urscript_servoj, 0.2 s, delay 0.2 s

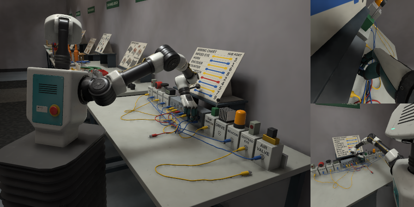R joints -37 135 67 -61 85 -47, 436 -533 53, -2 4 -100, -80 -59 0, 9, tips 15 32 125, 24 56 125, 7 57 125, -10 43 56, -22 42 51. Torso joints 193. Base. Camera -838 -619 522, 93 21 -29, 23 -97 3
servoj([-0.6533, 2.3593, 1.1668, -1.0689, 1.4871, -0.8189])
rq_move(231)
set_thumb([0.015, 0.032, 0.125])
set_index([0.024, 0.056, 0.125])
set_middle([0.007, 0.057, 0.125])
set_ring([-0.010, 0.043, 0.056])
set_little([-0.022, 0.042, 0.051])
set_torso([0.193])
set_base([0.000, 0.000, 0.0000])

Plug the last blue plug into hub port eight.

servoj([-0.6785, 2.3655, 1.1252, -1.0534, 1.4876, -0.8465])
rq_move(255)
set_thumb([0.018, 0.056, 0.117])
set_index([0.021, 0.045, 0.121])
set_middle([0.006, 0.047, 0.121])
set_little([-0.021, 0.042, 0.051])
set_base([0.000, 0.000, 0.0001])
